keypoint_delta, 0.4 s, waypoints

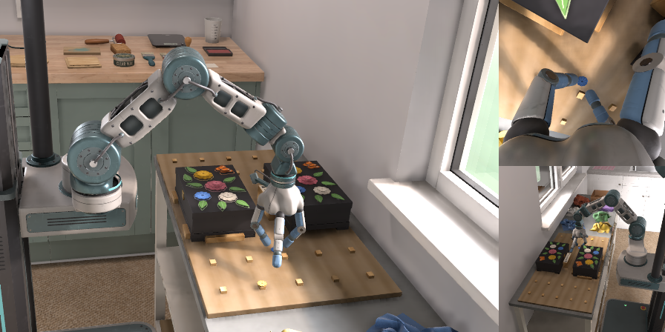R 125 792 1299, 0 100 0, 100 0 -5, 26, tips 0 -22 158, 124 0 138, 0 23 157, -124 0 138. Base. Camera 837, 3 42 91, 100 -7 0

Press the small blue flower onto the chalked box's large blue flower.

R499516500505500500496500500t500500500i500500500m500501500r500500500 B500500500
